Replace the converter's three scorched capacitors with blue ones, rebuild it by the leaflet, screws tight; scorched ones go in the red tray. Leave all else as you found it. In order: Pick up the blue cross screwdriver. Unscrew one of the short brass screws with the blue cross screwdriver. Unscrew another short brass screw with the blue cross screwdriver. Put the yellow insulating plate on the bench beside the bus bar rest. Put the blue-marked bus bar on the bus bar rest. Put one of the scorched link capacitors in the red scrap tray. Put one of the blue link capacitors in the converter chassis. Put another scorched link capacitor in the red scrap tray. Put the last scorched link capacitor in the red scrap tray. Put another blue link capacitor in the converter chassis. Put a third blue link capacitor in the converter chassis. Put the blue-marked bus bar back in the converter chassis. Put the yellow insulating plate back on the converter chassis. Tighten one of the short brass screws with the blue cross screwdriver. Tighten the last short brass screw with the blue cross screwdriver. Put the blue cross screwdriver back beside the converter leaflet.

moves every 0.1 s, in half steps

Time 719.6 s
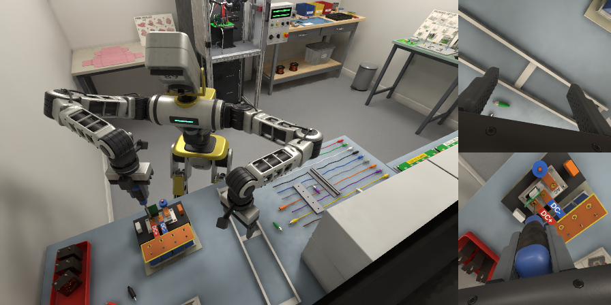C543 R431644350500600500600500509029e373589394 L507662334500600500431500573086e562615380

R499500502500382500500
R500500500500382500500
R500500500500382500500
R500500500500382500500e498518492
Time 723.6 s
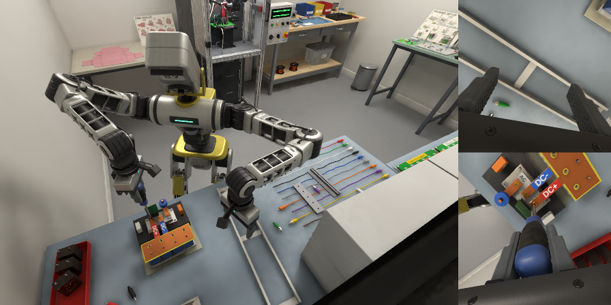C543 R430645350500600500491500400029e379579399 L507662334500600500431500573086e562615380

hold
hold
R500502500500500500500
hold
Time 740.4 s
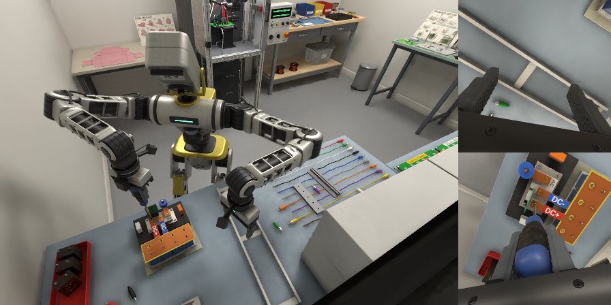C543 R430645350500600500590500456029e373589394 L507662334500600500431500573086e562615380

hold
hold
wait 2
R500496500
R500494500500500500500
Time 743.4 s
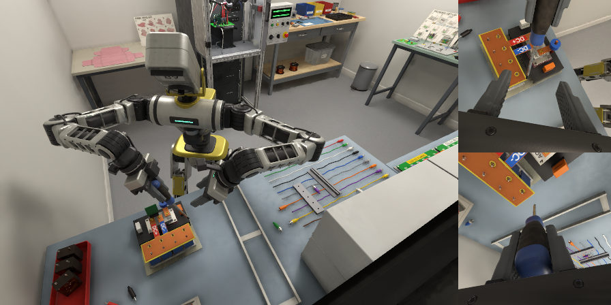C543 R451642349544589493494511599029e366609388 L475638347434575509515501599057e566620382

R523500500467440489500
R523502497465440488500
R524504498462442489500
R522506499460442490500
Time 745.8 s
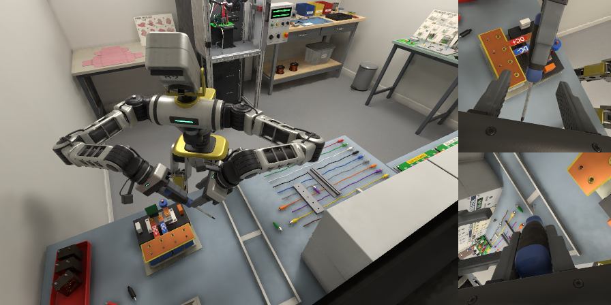C543 R463645348570571490430571509029e365629387 L474640347435575509515500599057e565621382

L477528503501500498500
L470536503
L469538505
L472534504
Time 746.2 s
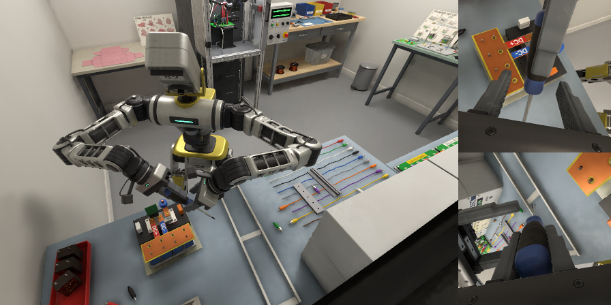C543 R463645348570571490430571509029e365629387 L468647347435575510515500599057e563623380

L477526503
L485516502
L493508500
hold
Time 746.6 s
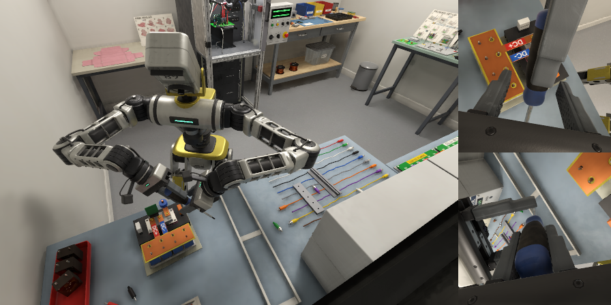C543 R463645348570571490430571509029e365629387 L465650348435575510515500599057e561624378

hold
L502500501500500500460
L502500501500500500460
L500498500500500500460
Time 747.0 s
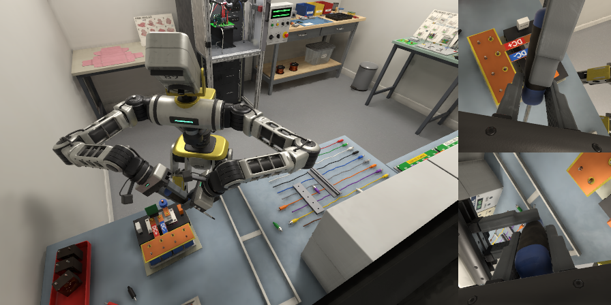C543 R463645348570571489430571509029e365629387 L465650348435575510515500599027e562624378

L501498498500500500490
L499500497500500500490
L501500498500500500490
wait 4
R499500502500498500526
hold
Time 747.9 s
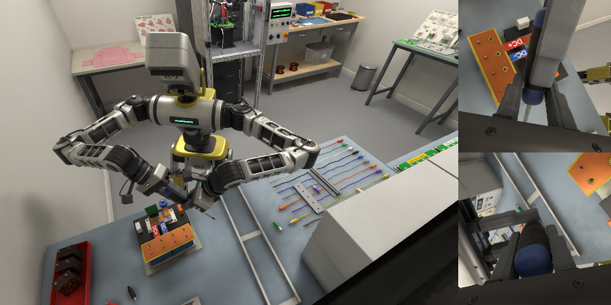C543 R463645348570571489430571509031e365629387 L465650348435576510515500599027e561624378

hold
hold
hold
hold
R492492502 L500512488501496494500
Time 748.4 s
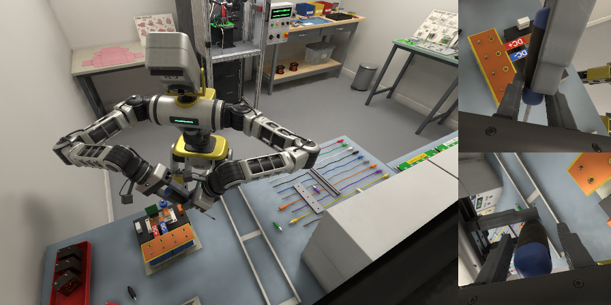C543 R463645348570571490430571509055e365629387 L465651347436576510514500599027e561624378

R479480504 L503526472505490484500
R462462505e476478516 L507546450509484473500e487496487
R451448508 L511562432510476464500e451484466
R444444508501500503500 L511570420510472460500
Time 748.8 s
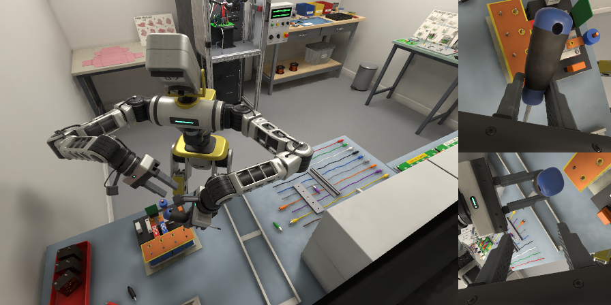C543 R456637349570570489430571509055e360625390 L467660337449586508502492600027e554622373

R444448508502500508500 L511572416508468456500
R455462505506502518500 L514578415506466455500
R467476504509506528500 L516576416502466457500
R479492504511508539500 L515576420499468460500
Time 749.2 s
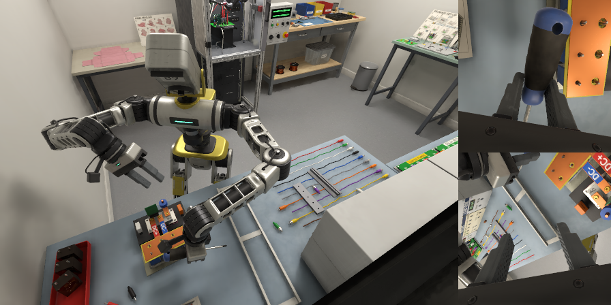C543 R445628351557582491420558514055e359617392 L470679317482598503471491595027e536622364

R486502503513508548500 L512574430497470463500
R490506501511510551500 L508572449498478473500
R488506500510510550500 L505570468496486484500
R487504502509510547500 L504560486
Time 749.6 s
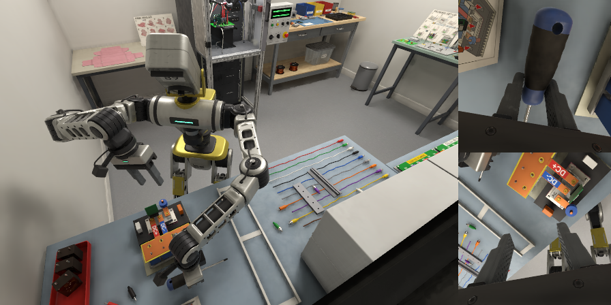C543 R442630351523597497406523524055e371605388 L472694307499600500457499590027e520627360

R489502503508508545500e557446495 L500546496499498497500
R493500503505506534500e544450501 L501528498
R495498501504504521500 L499514502
R496500500501502510500 L499506502
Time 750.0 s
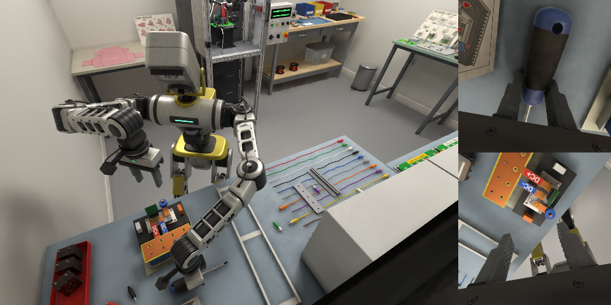C543 R441630352501600500404501529055e381596387 L472699307500600500456500590027e518630360

hold
hold
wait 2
L500500500500500500531
hold
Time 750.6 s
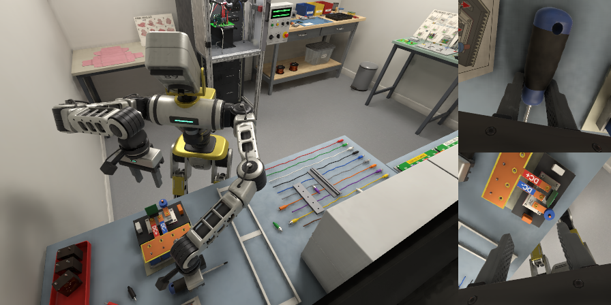C543 R441630352500600500404500529055e381595387 L472700307500600500457500590027e518630360

hold
hold
hold
hold
L500488500
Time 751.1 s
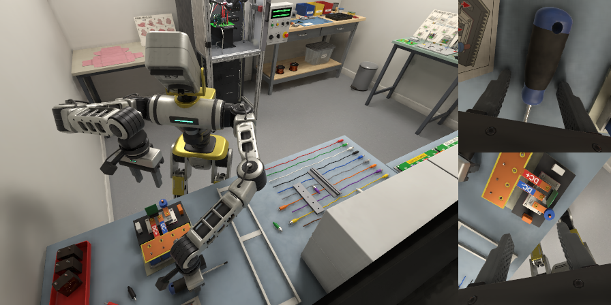C543 R441630352500600500404500529055e381595387 L472699307500600500457500590058e518630360

L500476500
L500460500
L500444500
L500428500
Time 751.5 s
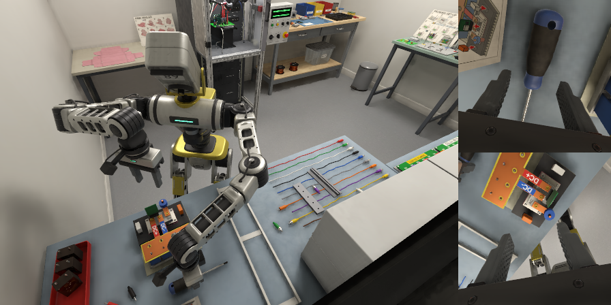C543 R441630352500600500404500529055e381595387 L472689307500600500457500590058e519626360

L500420500
L500412500
L500406500
L500404500
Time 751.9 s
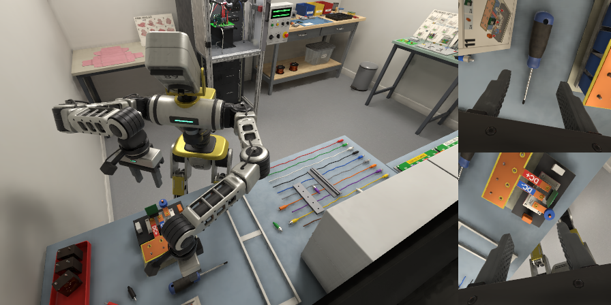C543 R441630352500600500404500529055e381595387 L472669307500600500456500590058e519617361

L500412500
L500436500
L500460500
L500482500
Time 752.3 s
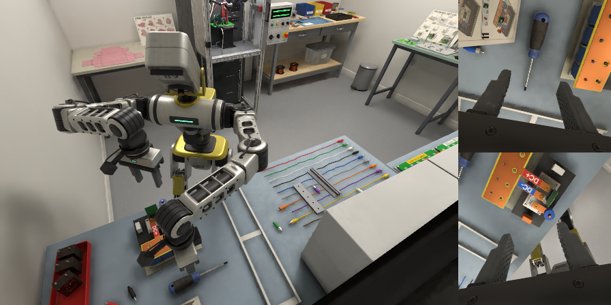C543 R441630352500600500404500529055e381595387 L472656307500600500456500590058e517610362

L500494500
hold
hold
hold
